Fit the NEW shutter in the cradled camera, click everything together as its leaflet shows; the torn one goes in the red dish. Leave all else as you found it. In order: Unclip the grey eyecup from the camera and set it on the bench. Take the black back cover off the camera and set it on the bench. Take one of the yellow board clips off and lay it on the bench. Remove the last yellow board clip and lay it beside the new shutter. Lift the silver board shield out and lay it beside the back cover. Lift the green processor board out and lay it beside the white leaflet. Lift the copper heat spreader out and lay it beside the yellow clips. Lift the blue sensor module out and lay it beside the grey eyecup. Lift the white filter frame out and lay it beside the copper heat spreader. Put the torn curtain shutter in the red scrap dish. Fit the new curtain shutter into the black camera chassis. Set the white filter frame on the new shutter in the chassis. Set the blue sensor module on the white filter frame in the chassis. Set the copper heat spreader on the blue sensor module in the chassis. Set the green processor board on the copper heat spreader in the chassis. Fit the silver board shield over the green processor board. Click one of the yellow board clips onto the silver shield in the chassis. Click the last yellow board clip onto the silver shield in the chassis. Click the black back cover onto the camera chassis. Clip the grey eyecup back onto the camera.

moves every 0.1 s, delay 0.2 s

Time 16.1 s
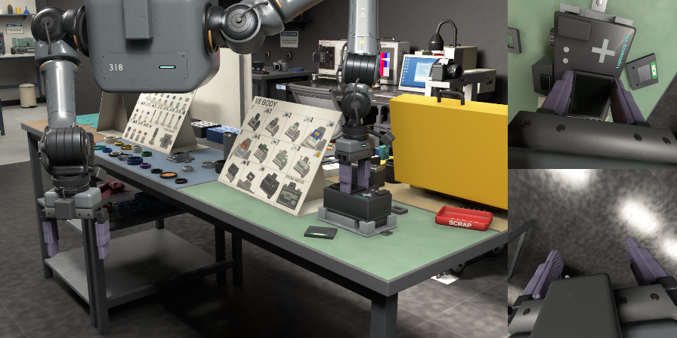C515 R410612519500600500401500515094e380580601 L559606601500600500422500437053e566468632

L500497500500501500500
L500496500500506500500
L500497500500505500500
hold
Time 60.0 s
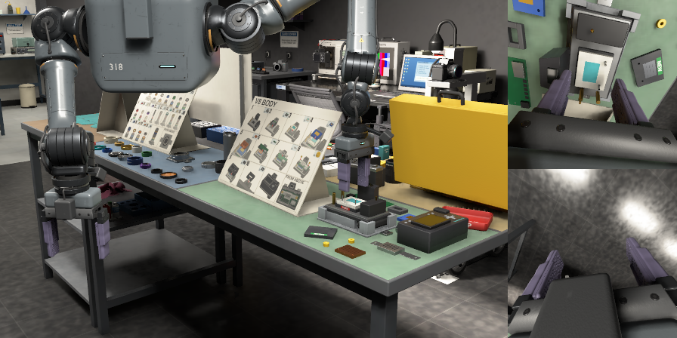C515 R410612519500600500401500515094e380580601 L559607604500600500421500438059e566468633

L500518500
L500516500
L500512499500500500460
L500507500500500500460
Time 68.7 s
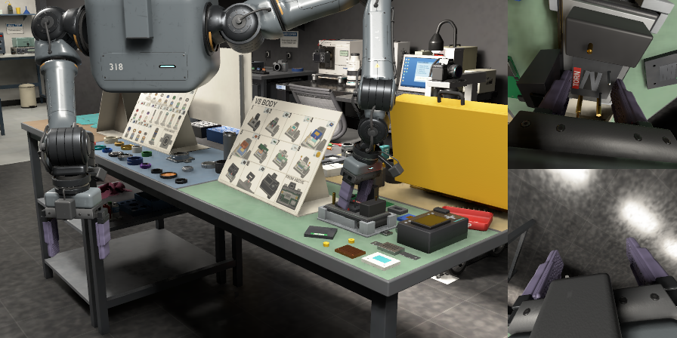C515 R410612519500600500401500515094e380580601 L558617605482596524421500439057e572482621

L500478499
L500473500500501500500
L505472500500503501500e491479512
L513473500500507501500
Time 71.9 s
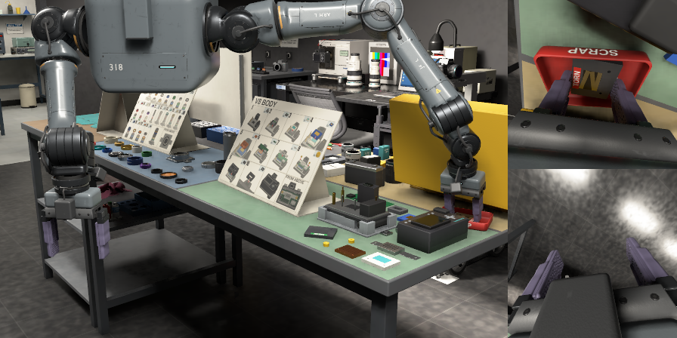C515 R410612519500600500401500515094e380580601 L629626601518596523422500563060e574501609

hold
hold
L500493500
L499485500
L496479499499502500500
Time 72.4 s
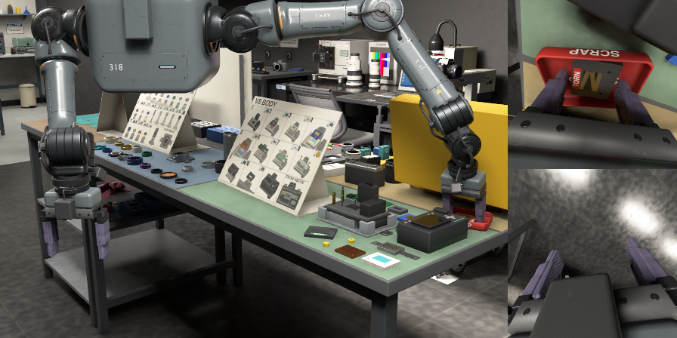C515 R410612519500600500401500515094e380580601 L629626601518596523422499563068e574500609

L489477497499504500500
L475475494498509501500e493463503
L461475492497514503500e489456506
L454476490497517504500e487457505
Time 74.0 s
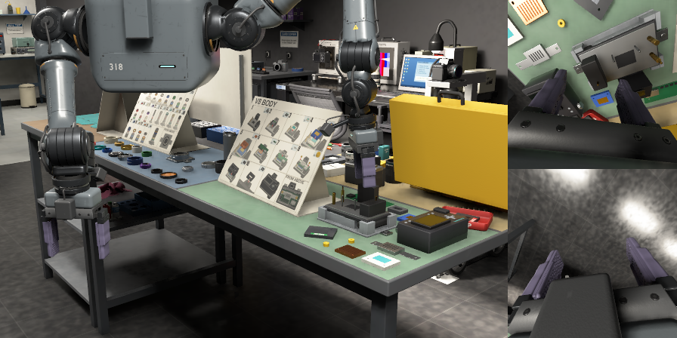C515 R410612519500600500401500515094e380580601 L557598587508600500503500600071e558458610

L460532493501515504500
L472539494500510503500
L484540497500506502500
L493532499
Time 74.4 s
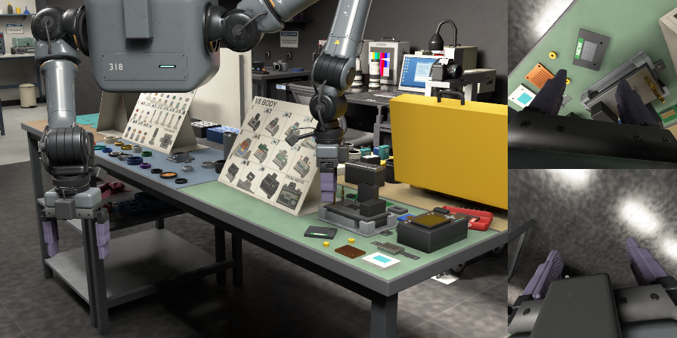C515 R410612519500600500401500515094e380580601 L538610585501600500527500596071e567476604

L498521500
L500512499
L501506500
L500502500
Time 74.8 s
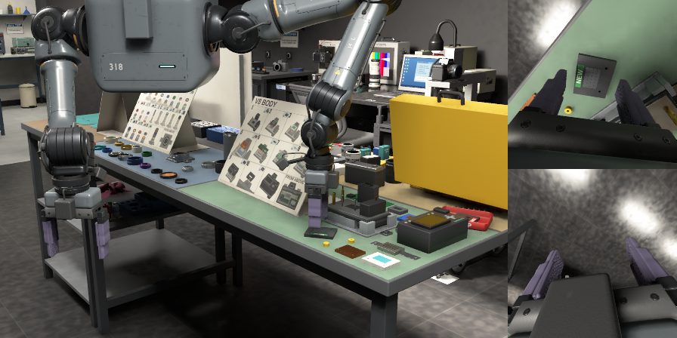C515 R410612519500600500401500515094e380580601 L535622584500600500531500595071e571489604

hold
hold
hold
L501505501500501500500
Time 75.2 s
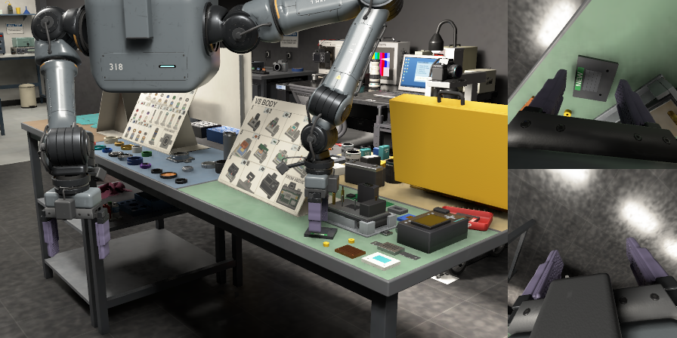C515 R410612519500600500401500515094e380580601 L535623584500600500531500595071e571490604

L501511502
L500513502
L500511501500500500460
L500506500500500500460
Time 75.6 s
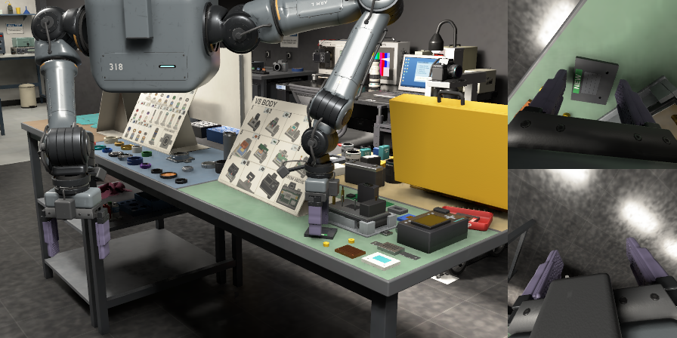C515 R410612519500600500401500515094e380580601 L535627585500600500531500595071e572494605

L500502500500501500460
L500501500
L500501500500500500460
L500501500500499500490
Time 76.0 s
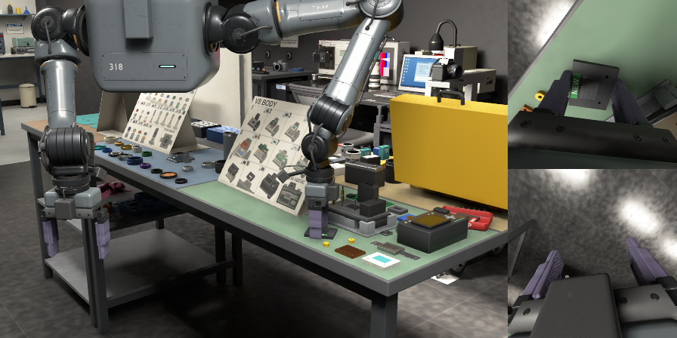C515 R410612519500600500401500515094e380580601 L535628585500600500532500595057e572496605

L500501500500500500490
L500501500500500500490
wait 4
L500493500
L500484500500499500500
L502470500500496500500
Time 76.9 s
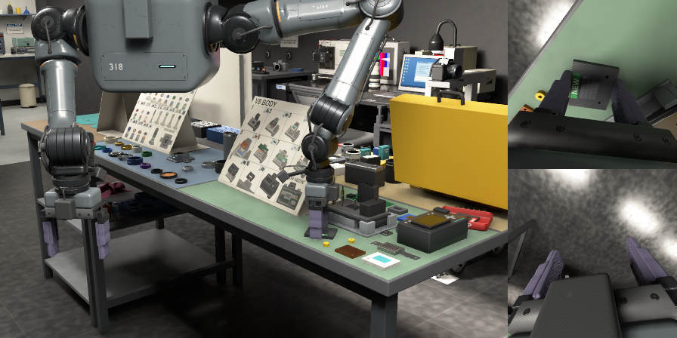C515 R410612519500600500401500515094e380580601 L535627585500600500532500595057e572495605

L503458502500490500500
L506455505500482500500
L508460508500474500500
L510469508500469500500
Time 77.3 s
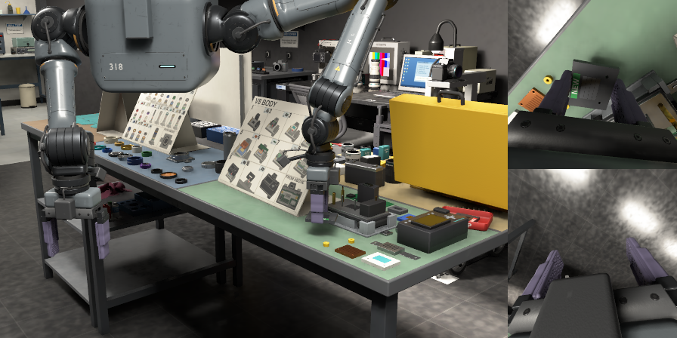C515 R410612519500600500401500515094e380580601 L536613585500600500521500598057e566474604

L511478508500468501500
L511484508500468501500
L510488509500468500500
L510492508500468500500
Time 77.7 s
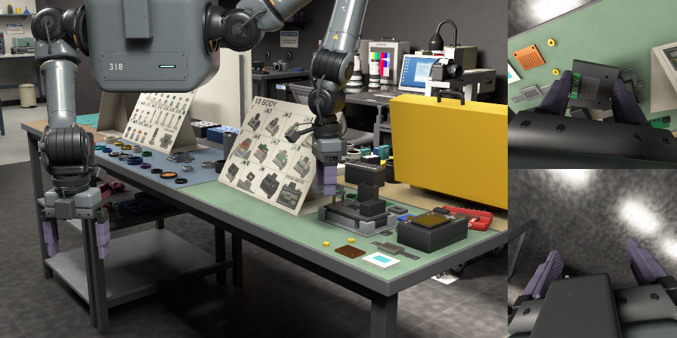C515 R410612519500600500401500515094e380580601 L541601589500600500475500597057e560460610

L511494508500468500500
L511496508500468500500
L511498508500468500500
L511499509500468500500
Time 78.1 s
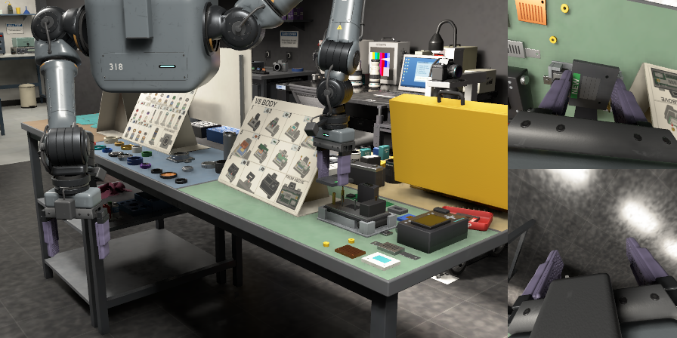C515 R410612519500600500401500515094e380580601 L546597593500600500427500569057e558456615

L511500509500467500500
L511502508500467500500
L510503508500468500500
L510504508500468500500
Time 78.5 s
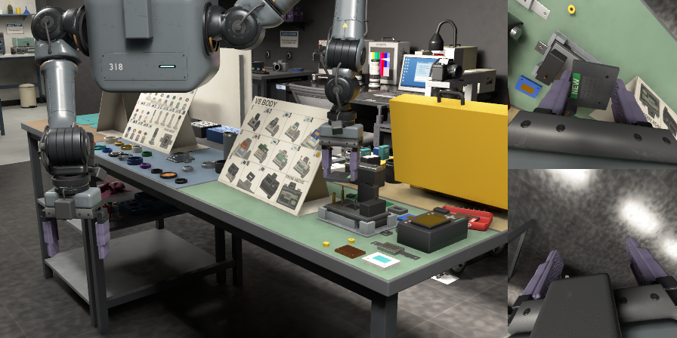C515 R410612519500600500401500515094e380580601 L551597596500600500403500525057e558456619

L511506508500468499500
L511507508500468500500
L510508509500468500500
L509509508500471500500
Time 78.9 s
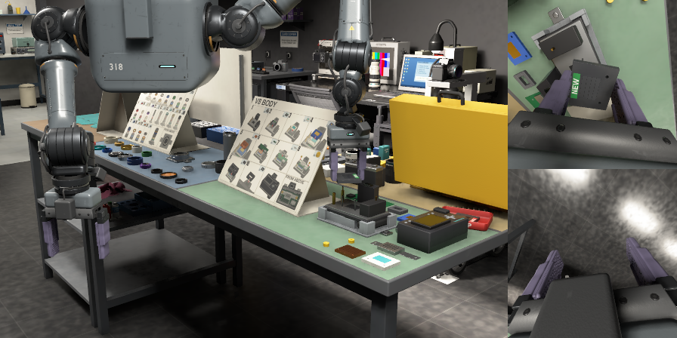C515 R410612519500600500401500515094e380580601 L556600600500600500403500476057e560458621

L508510506500474500500
L506511505500482500500
L504511503500490500500
L501508501
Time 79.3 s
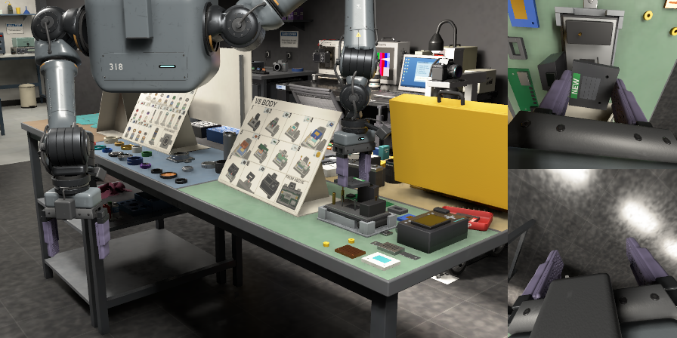C515 R410612519500600500401500515094e380580601 L559604602500600500417500444057e562462623

L500504500500499500500
hold
hold
L500506500
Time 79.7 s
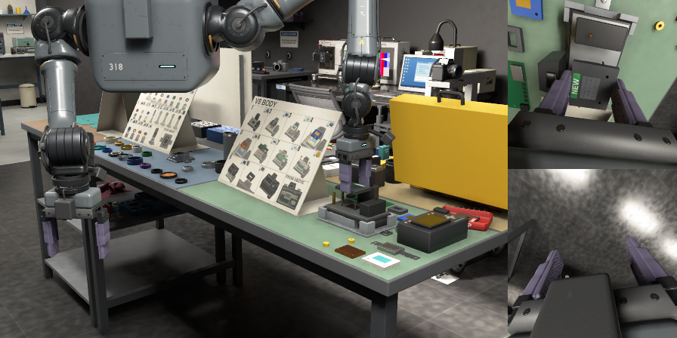C515 R410612519500600500401500515094e380580601 L559607603500600500421500439057e564464622

L500511500
L500511500
L500509500
L500510500
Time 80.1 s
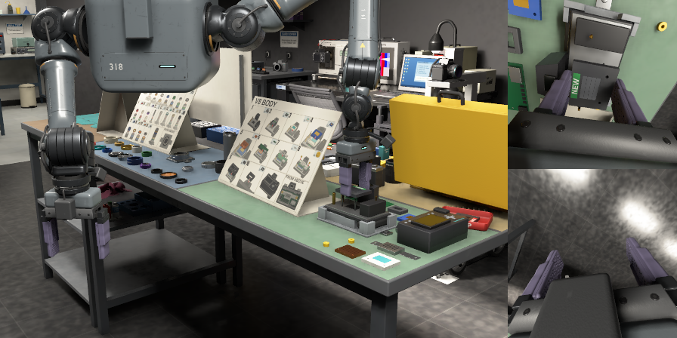C515 R410612519500600500401500515094e380580601 L560610603500600500421500439057e566467621

L500512500
L500513500
L500513500
L500510500
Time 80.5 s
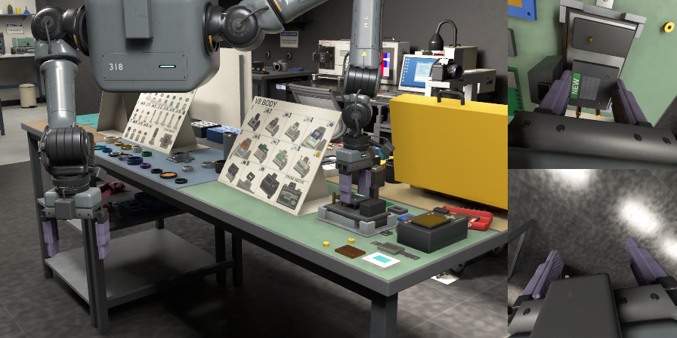C515 R410612519500600500401500515094e380580601 L559615603500600500421500439057e568472620

L500506500
hold
hold
L500501500500500500510
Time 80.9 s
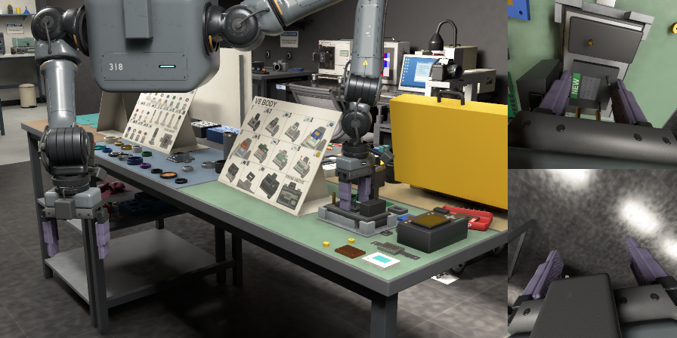C515 R410612519500600500401500515094e380580601 L559618603500600500421500439057e569475619

L500501500500500500504
L500497500
L500491500
L501482499
L500476500
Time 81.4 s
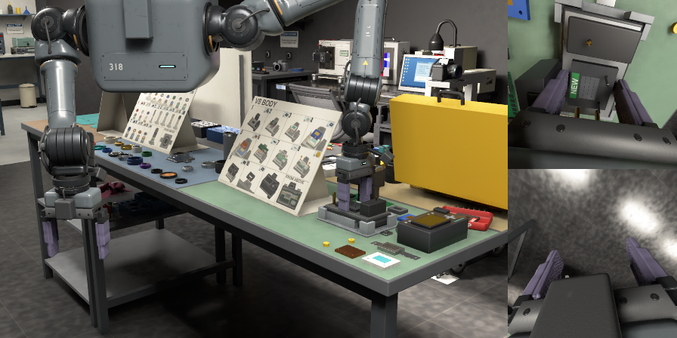C515 R410612519500600500401500515094e380580601 L559617603500600500421500439067e568473619

L500474499
L500475496
L501480486
L502486471
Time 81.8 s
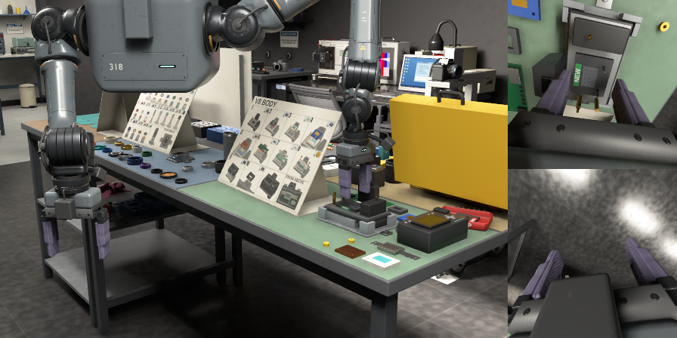C515 R410612519500600500401500515094e380580601 L560607602500600500421500439061e563463622

L504493458
L504500451
L504505449
L505508449
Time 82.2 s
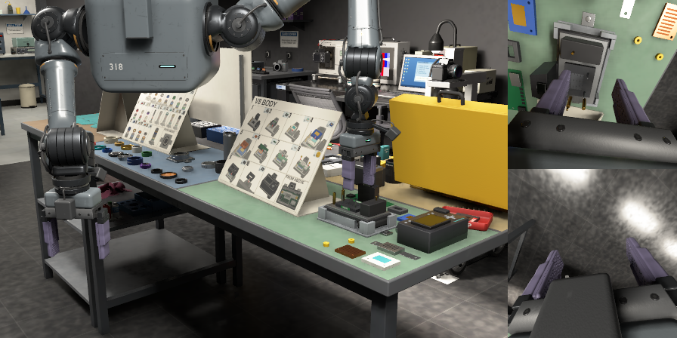C515 R410612519500600500401500515094e380580601 L561602588500600500421500439061e564465619

L505511449
L504514450
L504517451
L505520451499501499500
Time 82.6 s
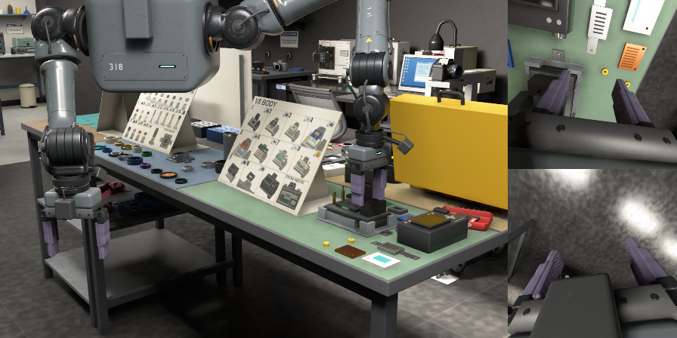C515 R410612519500600500401500515094e380580601 L562606566499600500421500439061e570480611

L504523456
L504525465500500499500
L503524477
L500520488500500500500
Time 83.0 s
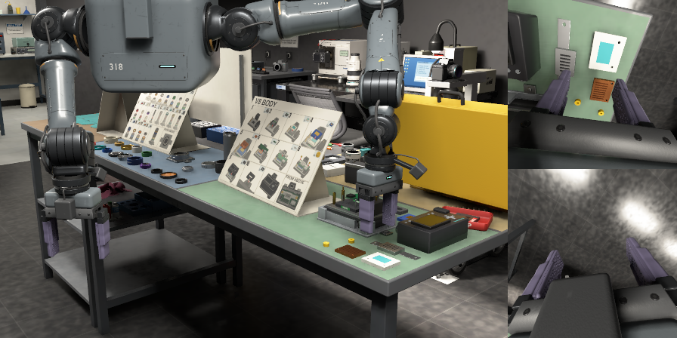C515 R410612519500600500401500515094e380580601 L563615546500600500420500439061e574510607

L500513494
L501507497
L501503499
hold
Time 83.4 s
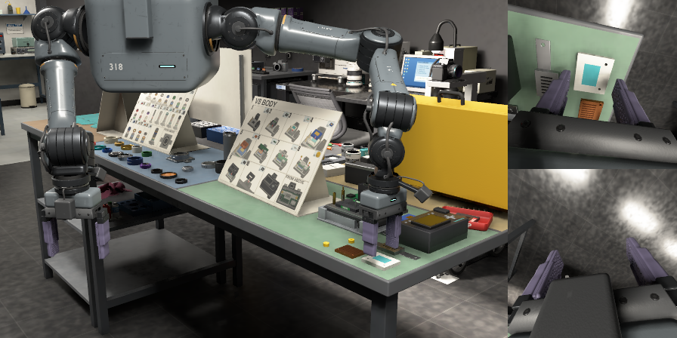C515 R410612519500600500401500515094e380580601 L563622541499600500421500439061e572523606

hold
hold
L500506500
L499511500
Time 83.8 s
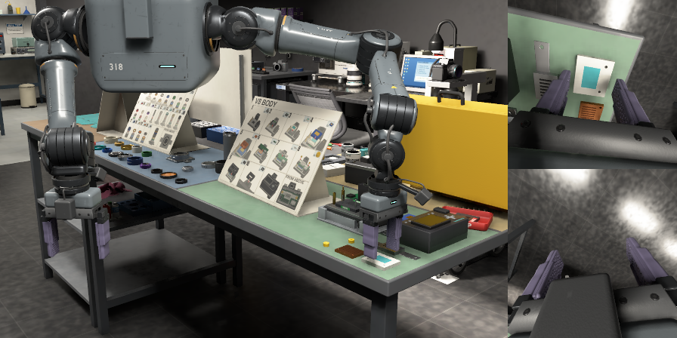C515 R410612519500600500401500515094e380580601 L564623540500600500421500439061e572523606

L499513500
L500511500500500500460
L500507500500500500460
L500503500500500499460
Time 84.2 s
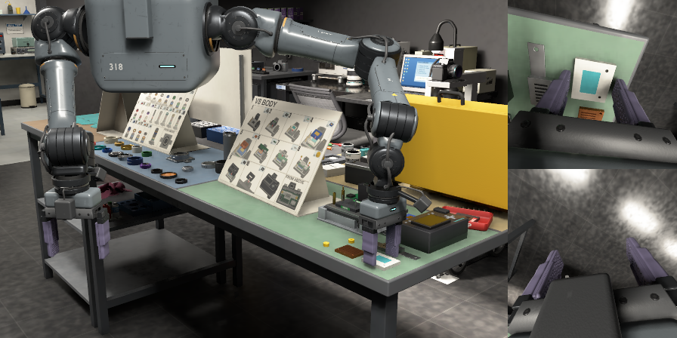C515 R410612519500600500401500515094e380580601 L563628541500600500421500439061e571527606

hold
L500500500500500500460
L500500500500500500490
L500500500500500500490
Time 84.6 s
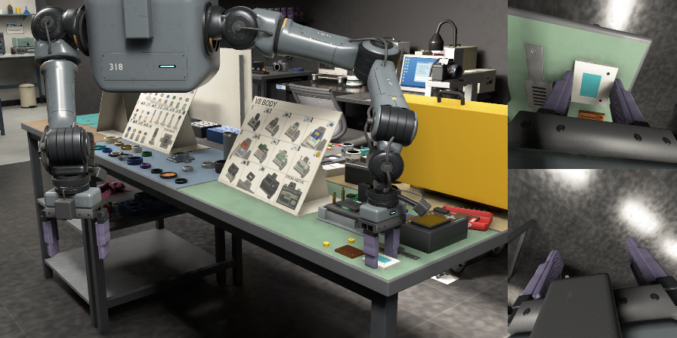C515 R410612519500600500401500515094e380580601 L563629540500600500421500439052e571528606

L500500500500500500490
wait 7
L500493500
L500485501
L501475508
L499467516
L497466525e502417499
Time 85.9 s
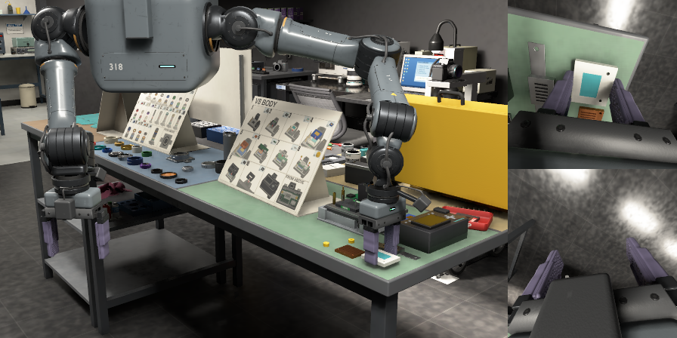C515 R410612519500600500401500515094e380580601 L563624541500600500421500439052e573520607

L495471533
L495475541
L496478545
L496482547
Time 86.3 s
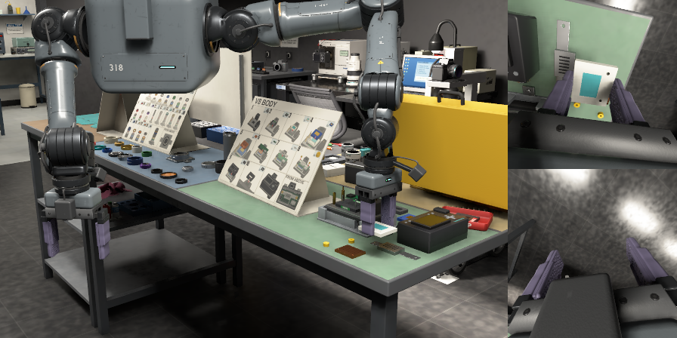C515 R410612519500600500401500515094e380580601 L562611553501600500421501439052e571486607

L495485548
L495488549
L495490549
L495494549
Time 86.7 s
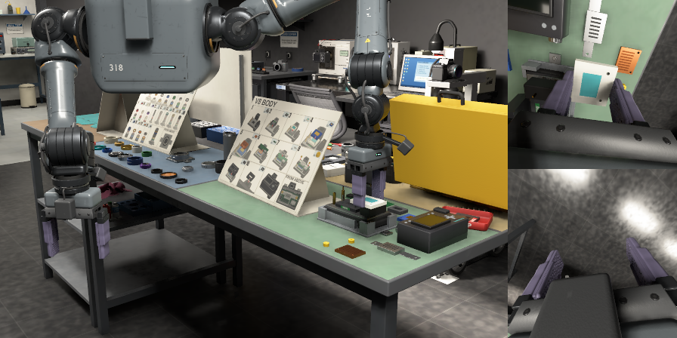C515 R410612519500600500401500515094e380580601 L561603574501600500421500439052e565468615

L495498549
L496503544
L497508535
L498512522
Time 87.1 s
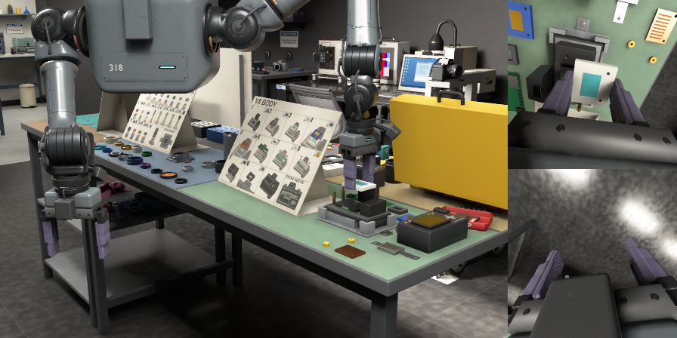C515 R410612519500600500401500515094e380580601 L559601598500600500421500439052e561460622

L498513510
L500509503
L501505500
L500502500
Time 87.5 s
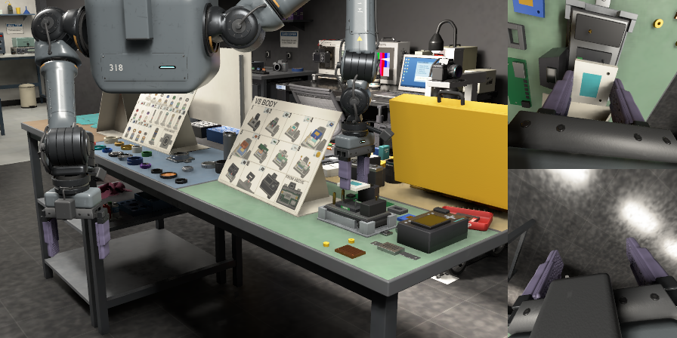C515 R410612519500600500401500515094e380580601 L559606604500600500421500439052e563463622

L500501500
L500500500
hold
L500500500
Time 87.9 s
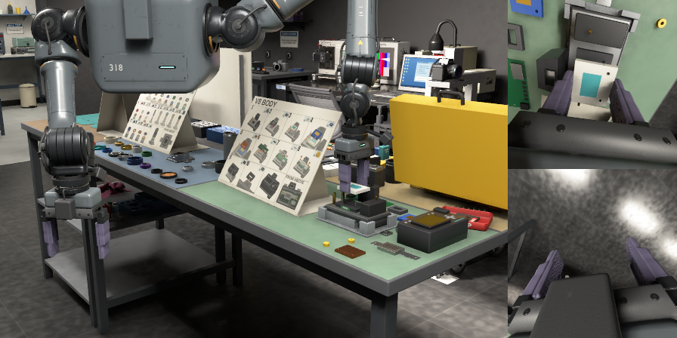C515 R410612519500600500401500515094e380580601 L559607604500600500421500439052e563464622

L500504500
L501509501
L501511501
L500509501
L500508500
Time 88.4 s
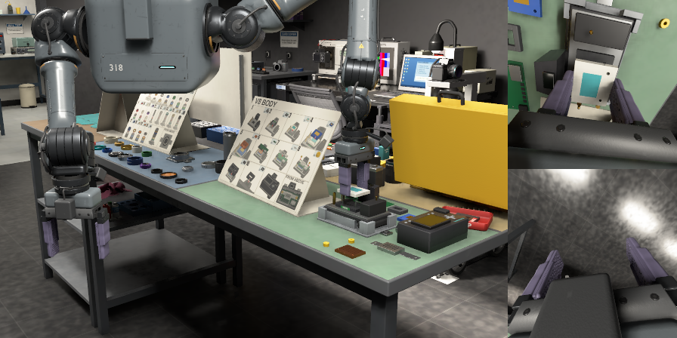C515 R410612519500600500401500515094e380580601 L559610604500600500421500439052e565467621

L500509500
L500510500
L500511500
L500508499
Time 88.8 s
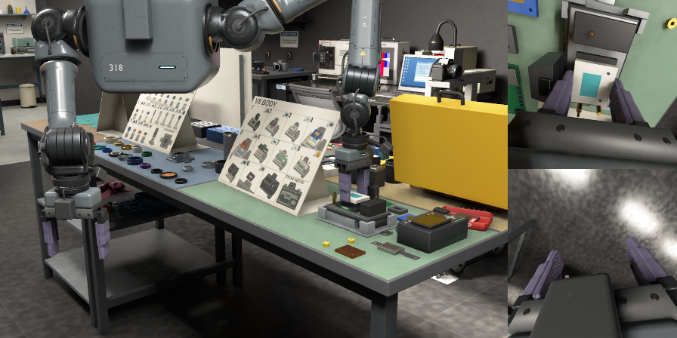C515 R410612519500600500401500515094e380580601 L559614604500600500421500439052e567470620

L500505499
hold
L500501500
hold
